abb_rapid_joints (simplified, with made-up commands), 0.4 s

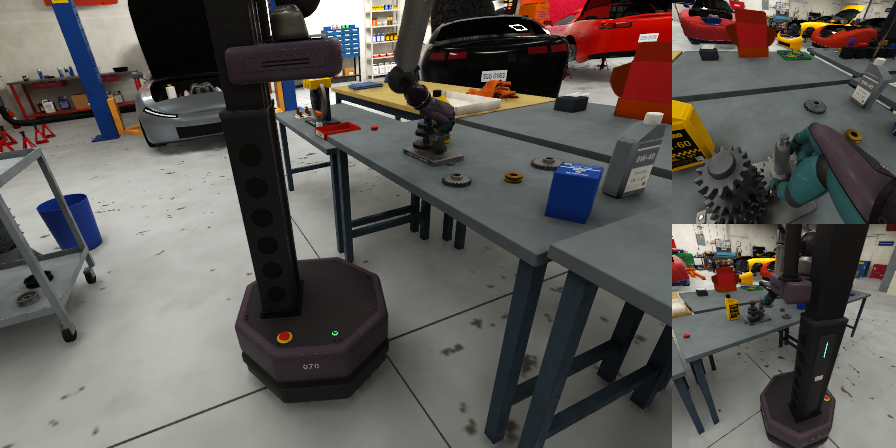R joints -2 70 12 120 0 -55 29, 466 149 768, 15 48 -86, 95 -30 -1, 19, tips 15 24 124, 15 69 125, 6 45 62, -10 42 56, -22 42 51. Torso joints 745. Base. Camera 113 -984 1059, 0 88 -47, 100 -3 -7
MoveAbsJ [-1.6,70.2,12.1,120.2,0.3,-55.1,28.9], v10, fine, tool0;
g_MoveTo 18.5;
Set_thumb [15.2,23.6,124.4];
Set_index [14.9,69.4,125.1];
Set_middle [6.2,44.8,62.3];
Set_ring [-9.9,42.3,56.0];
Set_little [-21.9,42.1,51.0];
Set_torso [744.8];
Set_base [0.0,0.0,0.0];

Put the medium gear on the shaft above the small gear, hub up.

MoveAbsJ [-1.0,58.2,13.7,126.9,2.9,-50.1,28.7], v150, fine, tool0;
g_MoveTo 25.9;
Set_thumb [15.1,18.1,124.4];
Set_index [14.8,74.9,125.1];
Set_middle [6.2,42.6,71.2];
Set_ring [-9.9,40.4,62.1];
Set_little [-21.4,40.5,55.1];
